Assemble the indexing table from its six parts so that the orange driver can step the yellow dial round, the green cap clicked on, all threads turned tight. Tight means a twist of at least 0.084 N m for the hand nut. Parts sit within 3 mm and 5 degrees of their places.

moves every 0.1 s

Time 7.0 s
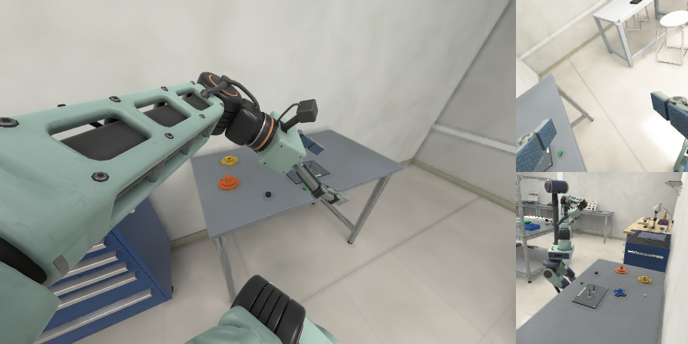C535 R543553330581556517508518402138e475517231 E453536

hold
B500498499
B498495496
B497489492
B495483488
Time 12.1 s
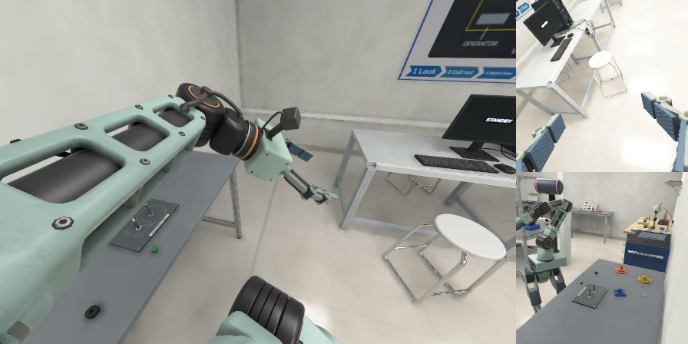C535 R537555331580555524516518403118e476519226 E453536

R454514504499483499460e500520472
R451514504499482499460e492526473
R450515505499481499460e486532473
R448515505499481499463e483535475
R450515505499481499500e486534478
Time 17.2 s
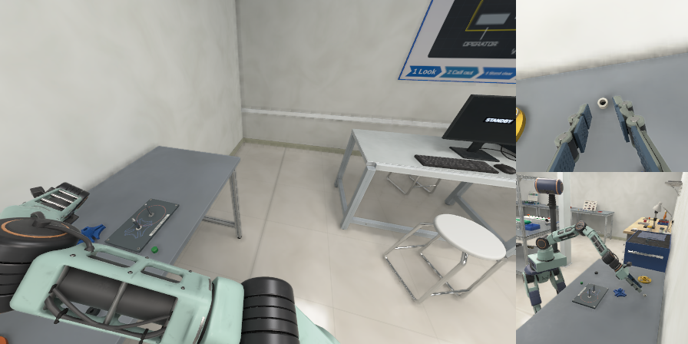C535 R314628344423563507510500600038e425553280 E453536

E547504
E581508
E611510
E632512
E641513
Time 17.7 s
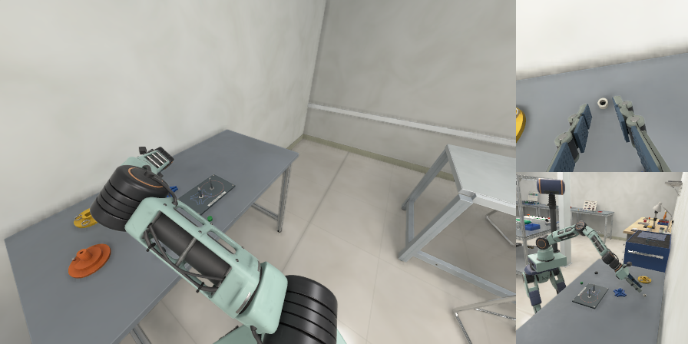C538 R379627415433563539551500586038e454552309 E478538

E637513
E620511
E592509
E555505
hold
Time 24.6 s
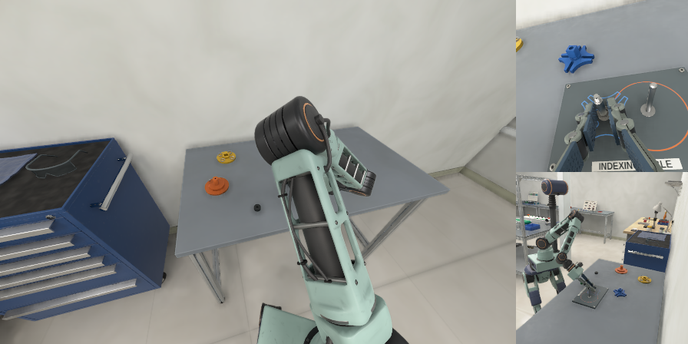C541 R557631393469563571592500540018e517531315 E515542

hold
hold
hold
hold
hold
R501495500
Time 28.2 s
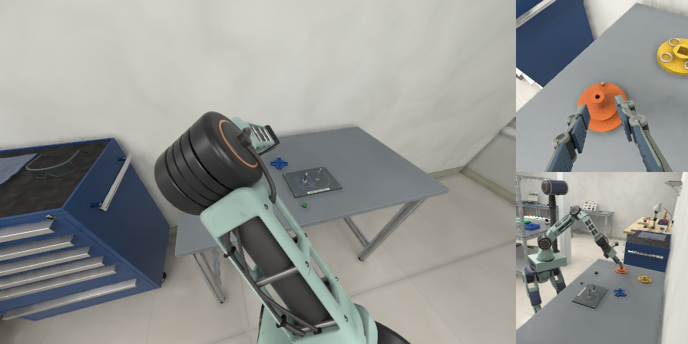C541 R465618385438574524537500593042e491528291 E515542

R487513500e497505503
R486515503
R488514504
R489512504
R491510503
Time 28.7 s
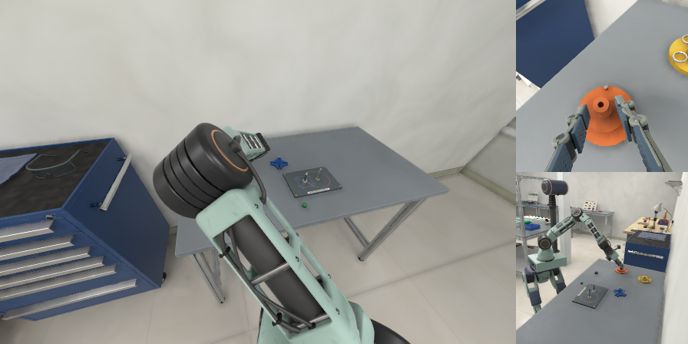C541 R458626386438574524537500593042e488532293 E515542

R494507502
R497504501
hold
hold
R500500500500499500460
R500500500500499500460
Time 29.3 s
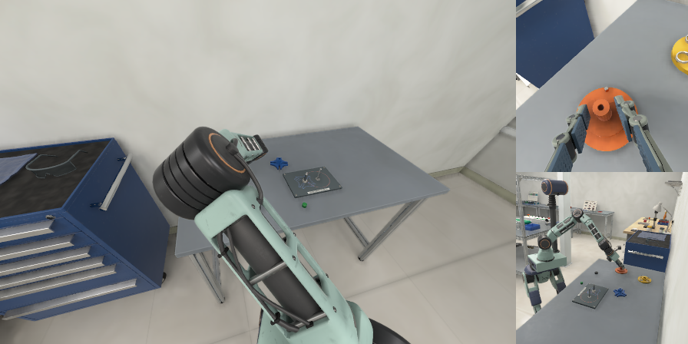C541 R457627387438574524536500593042e487533293 E515542

R500500500500500500460
R500499500500500500465
hold
hold
hold
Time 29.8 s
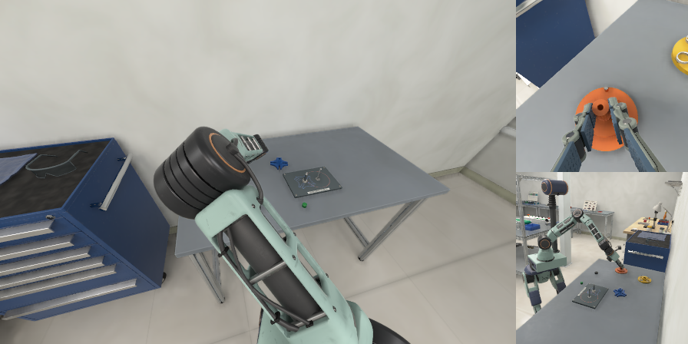C541 R457627387438575524536500593023e487533293 E515542

R500500500
hold
hold
R501492500
R503482500500501500500
R511474501500503500500
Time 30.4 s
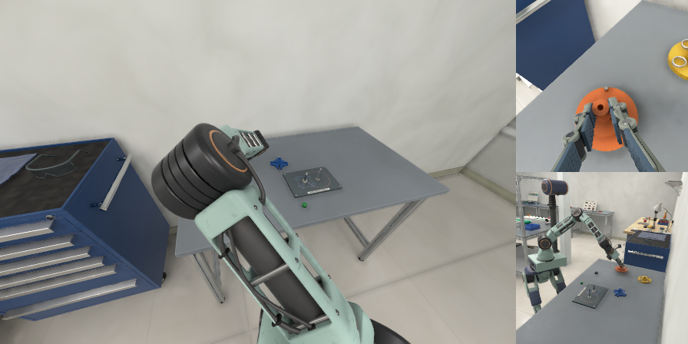C541 R458622387438575525537500593023e487532292 E515542

R520472501500505500500
R534477502500507500500e515482493
R546485503500510500500
R552491504500512501500
R553493504500512500500
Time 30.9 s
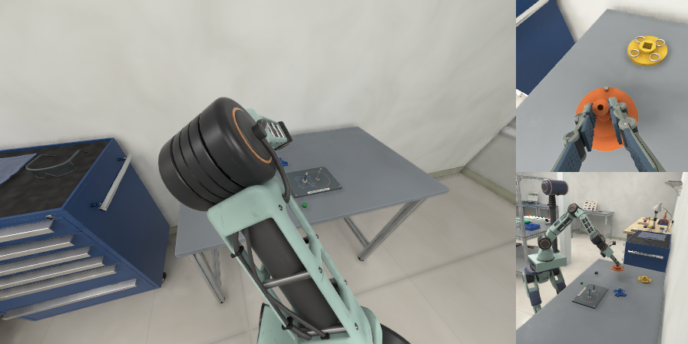C541 R480612389442574535552500585023e494523289 E515542

R554493504500512499500
R555493504499512500500e515490501
R554492504499512500500e516491502
R554492504500513500500e514493502
R552493504500512500500e512494503
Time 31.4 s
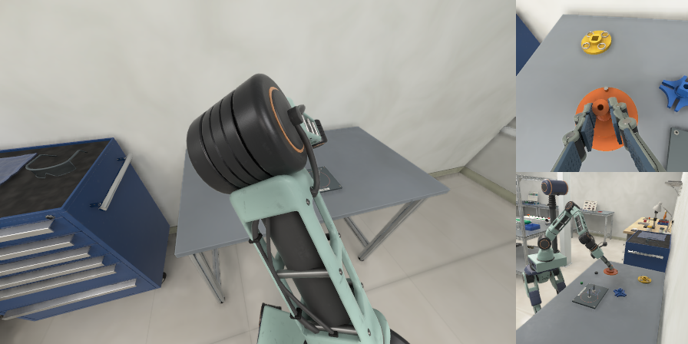C541 R509608391452574547571500571023e502519289 E515542

R554493504500513499500
R554493504500512499500
R554492503500512500500
R555492504500513500500
R554492504500513500500
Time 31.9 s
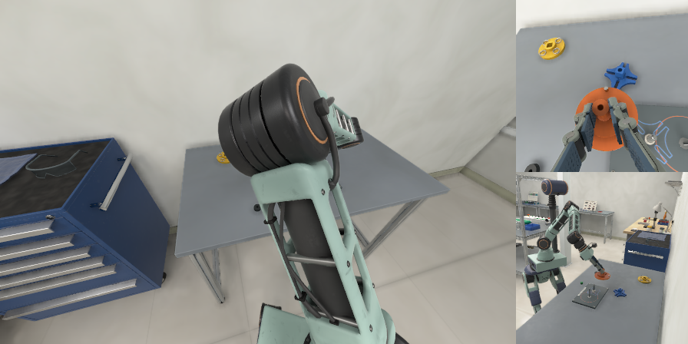C541 R538604394464574557585500553023e508517294 E515542

R554493504500513499500
R553493504500512499500
R553492504500512500500e515501512
R550494503500512500500e516502512
R540499503500509500500
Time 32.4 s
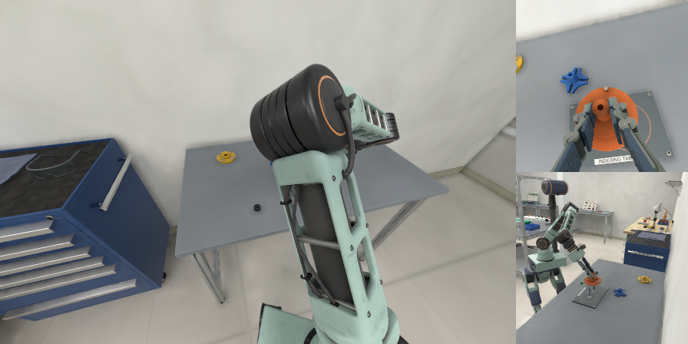C541 R566601396477574563594501533023e516519301 E515542

R529505502500507499500
R517511501
R506514500500502499500
R502510500500501500500
hold
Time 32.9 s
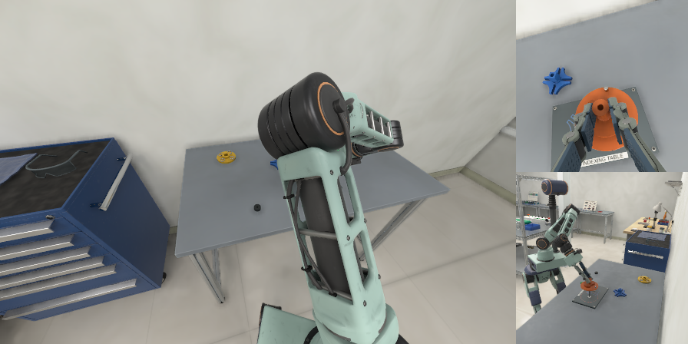C541 R573606397481574564596500528023e518521305 E515542

R500500500
hold
hold
hold
R500504501
R500508502
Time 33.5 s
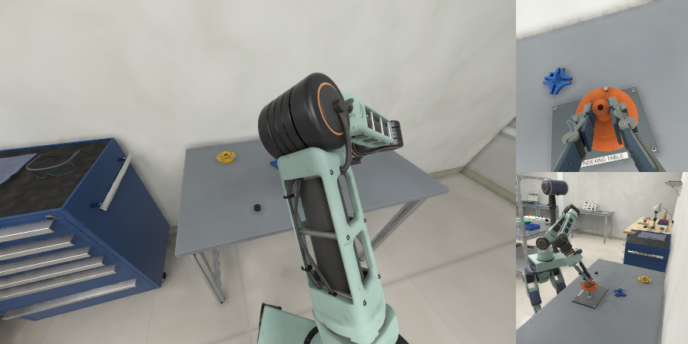C541 R573606397481574564596500528023e519522306 E515542

R501510502
R501510501
R500512500
R499515500
R499519500
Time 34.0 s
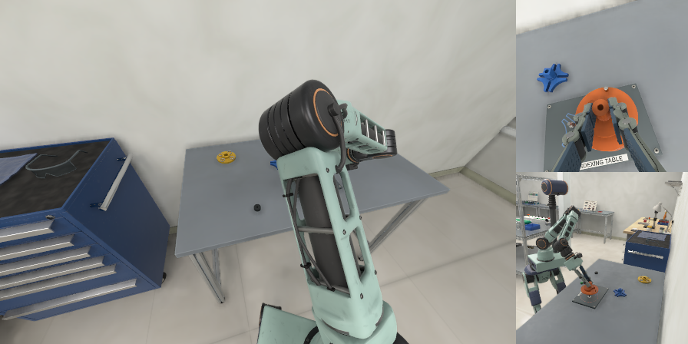C541 R573613398481574564596500528023e519525309 E515542

R500522500
R500522500
R499519500
R499515500
R499510500
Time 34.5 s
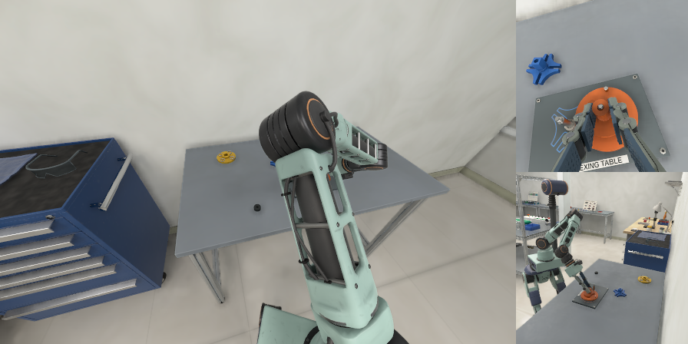C541 R573623398481574564596500528023e519529314 E515542

R499505500
hold
hold
R499500500500500500515
hold
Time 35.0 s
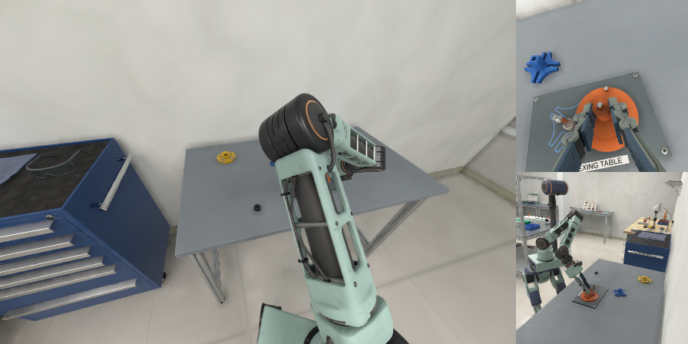C541 R573625398481574564596500528027e519530314 E515542

R500500500
hold
R501500500
hold
R500496499
R501489498
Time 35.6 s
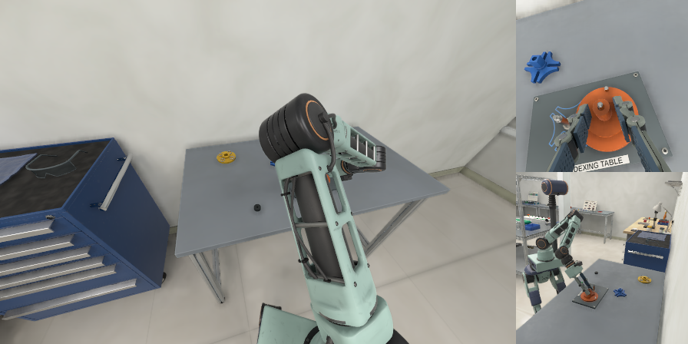C541 R573624397481574564596500528038e519530314 E515542

R501479497e502487488
R500470496
R497465497500501500500
R490467501500502500500
R481475507500504500500
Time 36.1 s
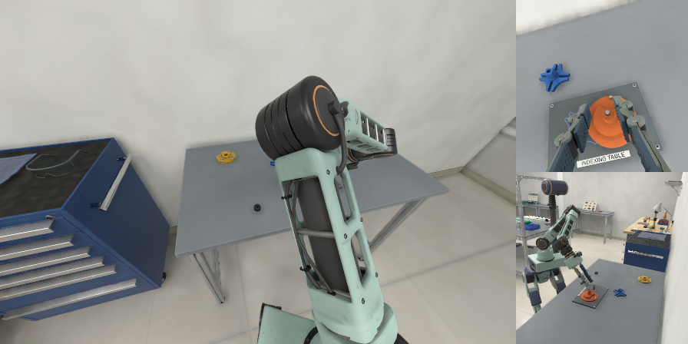C541 R571609396482574565597500526038e517522305 E515542

R472487513500506500500
R464497519500507500500
R460505523500508500500
R458510524501509500500e470512493
R457511524501509500500
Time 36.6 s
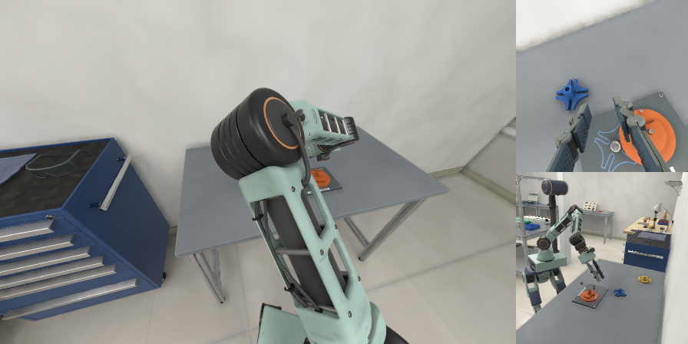C541 R552608406491575566599500513038e502525299 E515542

R458510523501508500500
R459510524500508500500
R464511521500507500500
R471513516501506500500
R480514510501504500500
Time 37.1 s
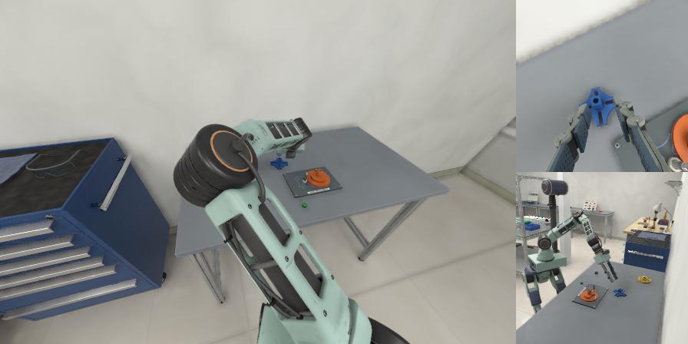C541 R532614417501575567600500499038e488536298 E515542

R490514505
R497510502
R500505501
R500502500500500500500
hold
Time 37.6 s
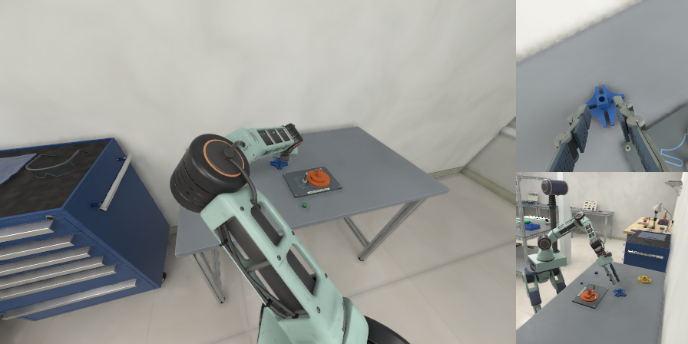C541 R529619419502574567600500497038e486539299 E515542

hold
R500504503
R500509508
R500514512
R501517514
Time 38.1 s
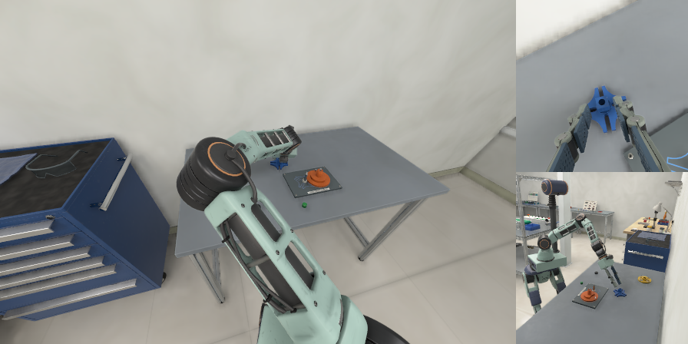C541 R529623422502574567600500497038e486542302 E515542

R500516513
R501513512
R500510509
R500507507
R500504503e503500503
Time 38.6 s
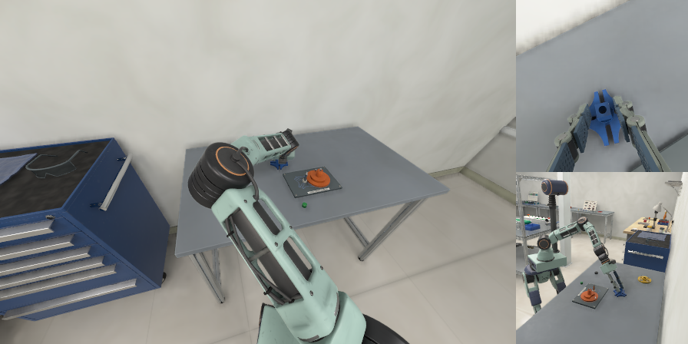C541 R529629427502575567600500497038e487548308 E515542

hold
hold
R500500500500500500462
hold
hold
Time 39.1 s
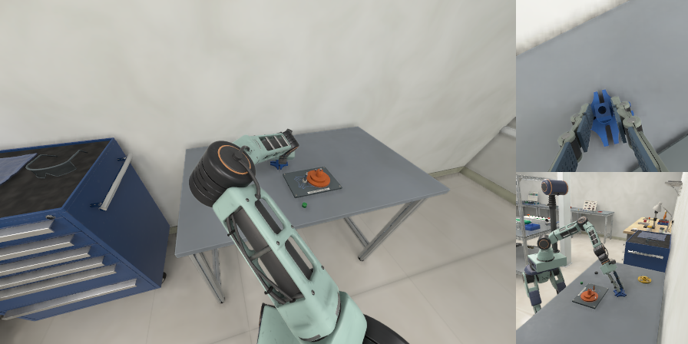C541 R529629427502574567600500497031e488547308 E515542

hold
hold
hold
hold
hold
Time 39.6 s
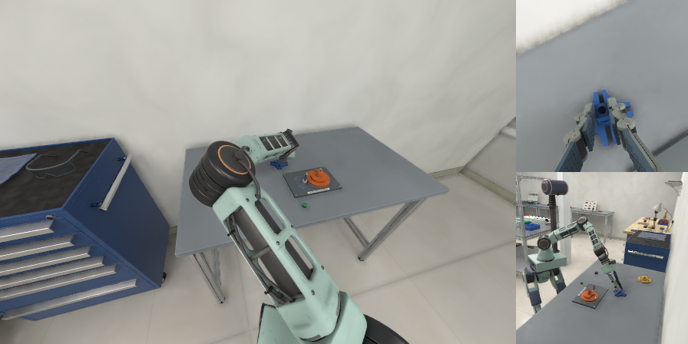C541 R529629427502574567600500497020e488547308 E515542

R500492500
R501482500
R503470496500501500500
R507463491500504500500
R514464481500508500500
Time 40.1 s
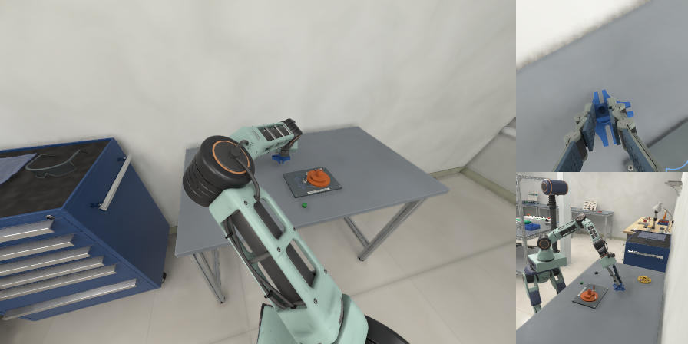C541 R530618426504574567600500494020e488543304 E515542

R521471472500512500500
R527481464500515500500
R531488458500518500500
R532494457500518500500
R531495459500518500500
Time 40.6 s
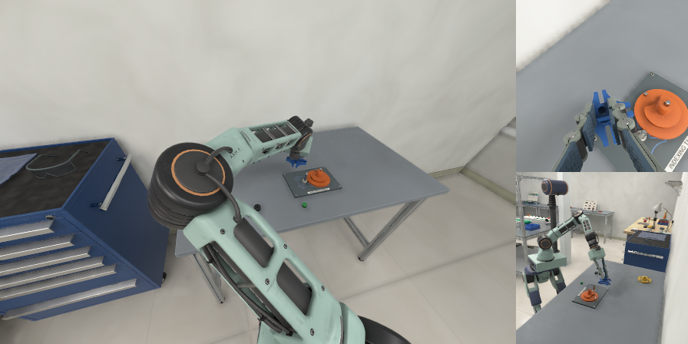C541 R547607404523574563593501464020e481538291 E515542

R527496464499516500500
R521499472499513499500
R514505482499508499500
R507509491500504499500
R503507497500502500500
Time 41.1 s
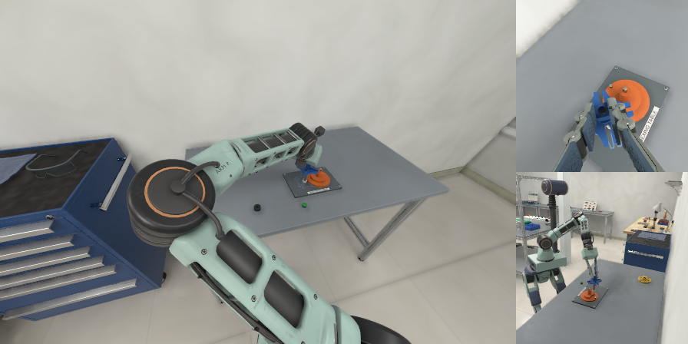C541 R555609394534574558586500449020e476541286 E515542

R501503499
hold
hold
R500504499
R500508499500499500500
R500511500
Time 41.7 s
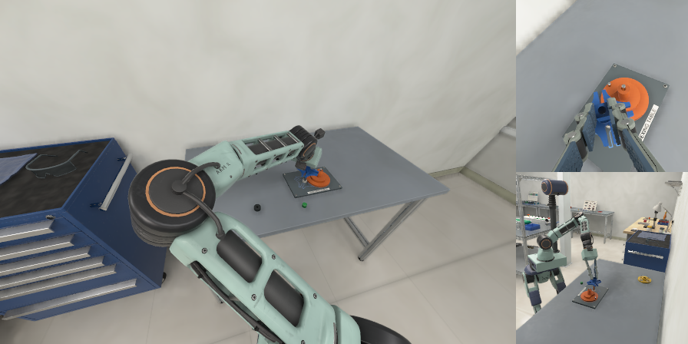C541 R555611393534574558586500449020e476541287 E515542

R499512500
R499512500
R500512500
R500514500
R499516500
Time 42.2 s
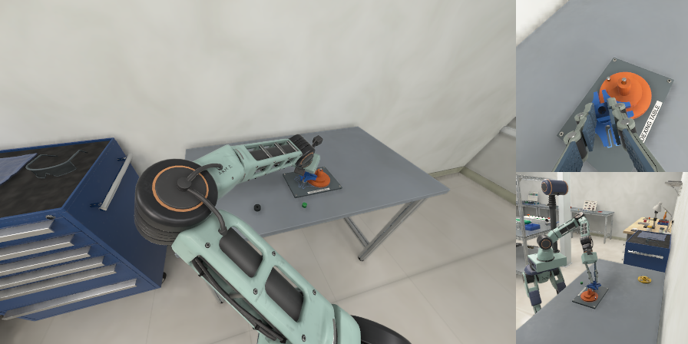C541 R555617393534574558586500450020e476542288 E515542

R500514500
R500511499
R500509500
R500508500
R500505500
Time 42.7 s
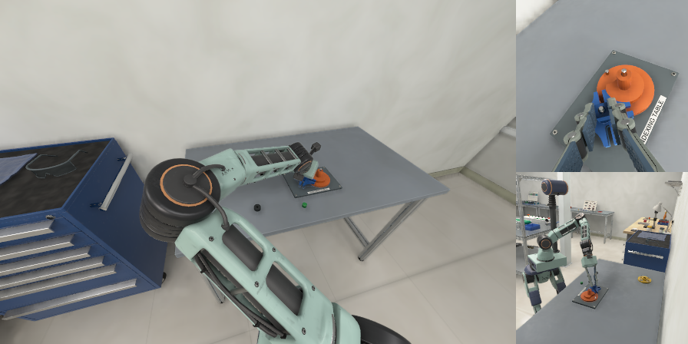C541 R555624393534574558586500450020e477544290 E515542

hold
hold
R500501500
R499502500
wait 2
R500500500
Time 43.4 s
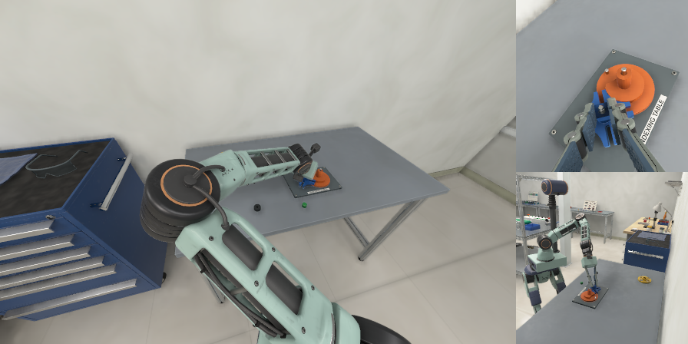C541 R555624393534574558586500450020e476544291 E515542

hold
hold
hold
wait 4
R500500500500500500515
hold
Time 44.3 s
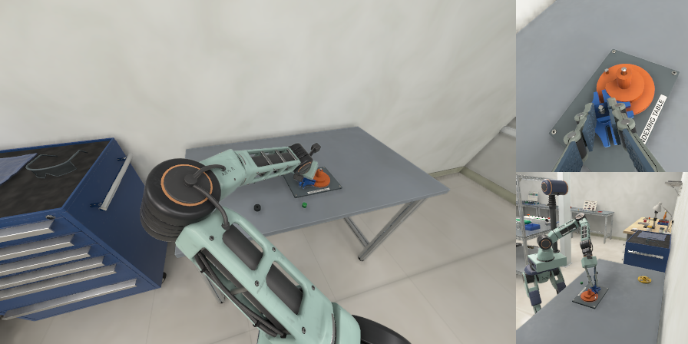C541 R555624393534574558586500450020e477544291 E515542

hold
hold
R500498500
R499492499
R496484498500499500500
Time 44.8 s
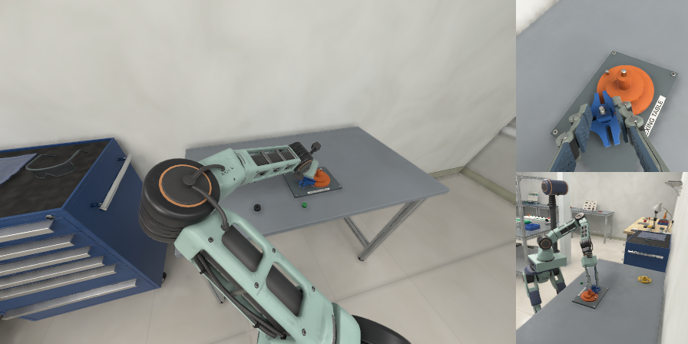C541 R555622393533574558587500450035e477543290 E515542

R490474499500498500500
R483467502500496500525
R471472508500492500500
R462480515501489500500
R455491520501487500500
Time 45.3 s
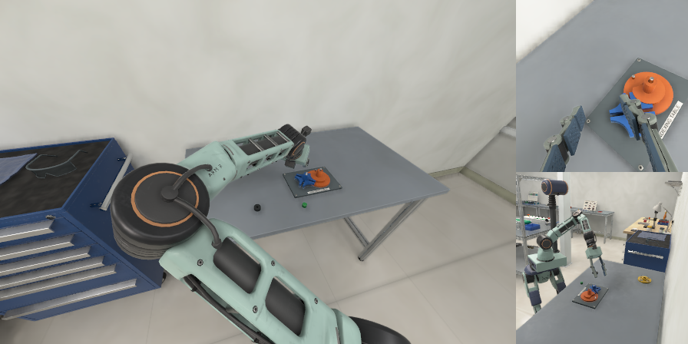C541 R540609397525574563593500462060e476539282 E515542

R452498522501486500500
R450500524501486500500
R450500524501486500500
R450501523501485500500
R451501523501485500500
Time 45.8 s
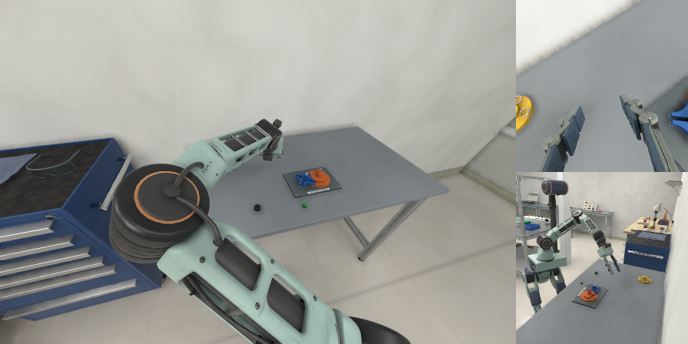C541 R513609409508573568599500488060e475539282 E515542

R451500523501485500500
R451500523501485501500
R449500523502485501500
R451500523502485500500
R450500523501485500500
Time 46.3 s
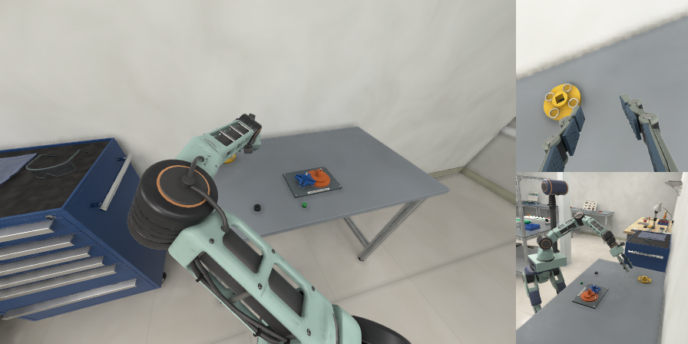C541 R486609421489572569599500515060e476542288 E515542

R452501523501485501500
R453503522501486501500
R458507520501487500500
R467516515501490500500e505512517
R480524510501494501500
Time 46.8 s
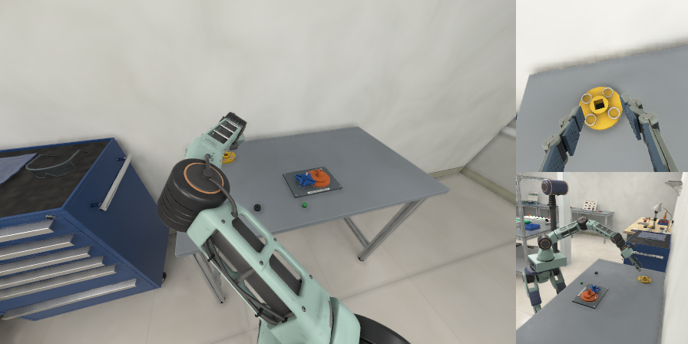C541 R464614431475572565593500537060e478549298 E515542

R491523505501497501500
R497519501
R500509500
hold
hold
hold
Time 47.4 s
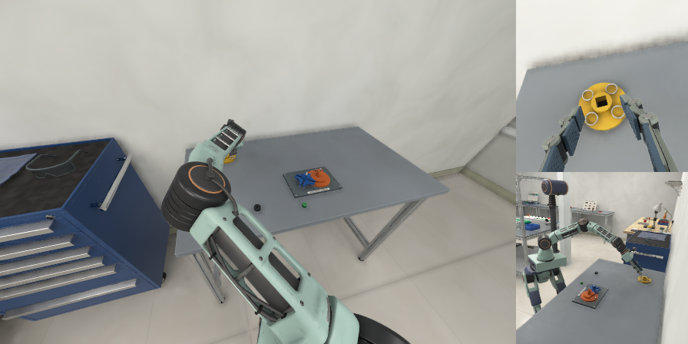C541 R463621431473571565592500538060e478552300 E515542

R498504503
R496510506500499500500
R494515510
R494516513
R494515513
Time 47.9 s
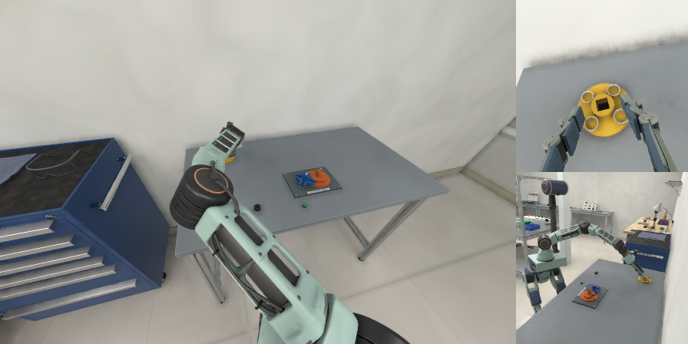C541 R461626435473571565592500539060e478558304 E515542

R494513511
R496509509
R497506507
R499503504
R500501501
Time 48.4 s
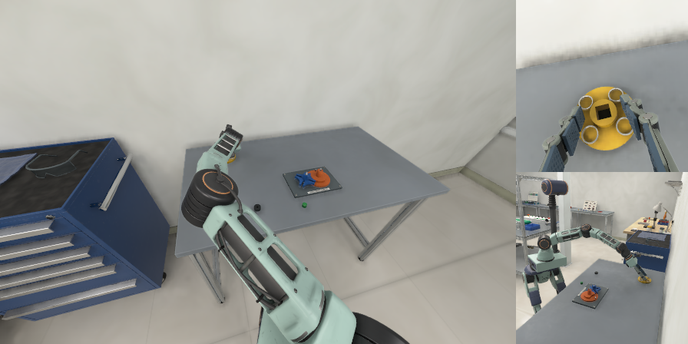C541 R459631440473571565592500539060e480563308 E515542

hold
R500500500500500500460
R500500500500500500460
R500500500500500500460
R500500500500500500460
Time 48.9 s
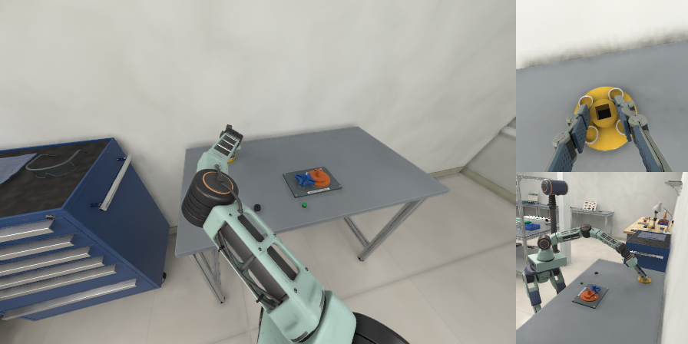C541 R459631440473571565592500539041e480563308 E515542

R500500500500500500460
R500500500500500500490
R500500500500500500490
R500500500500500500490
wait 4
R500491499
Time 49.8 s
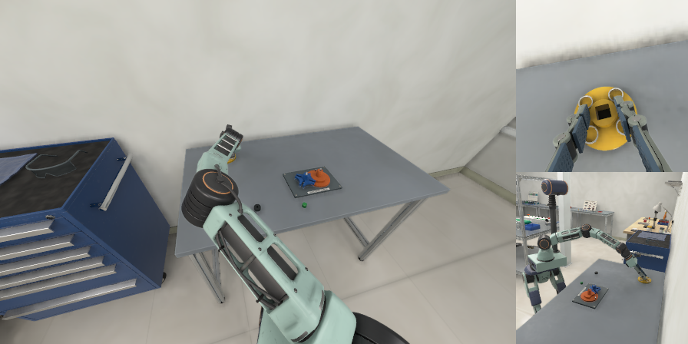C541 R459631440473571565592500539040e480563308 E515542

R502482499
R509473495500503500500
R519470491500505500500e498478487
R530476485500508500500e496475481
R541484480500512500500e494476477
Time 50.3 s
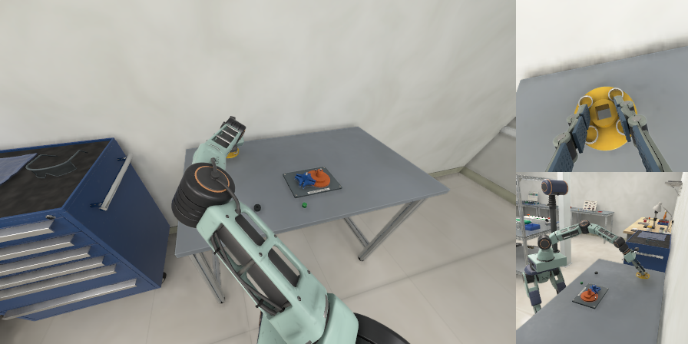C541 R466619436477571567595500532040e479555302 E515542

R546491477500513500500
R548493476500514500500
R550494475499514499500
R550494475499514499500
R550494475499514499500
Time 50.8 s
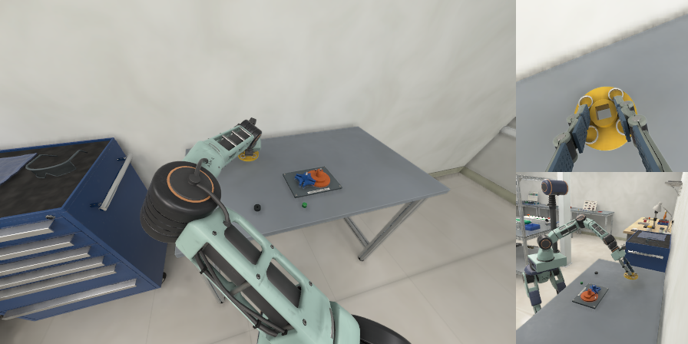C541 R492614423494571571600500508040e476545291 E515542

R548493476500514500500e498489485
R549494476500514500500e499490487
R550493476500514499500e499493489
R550494476499514499500
R549493475499514500500
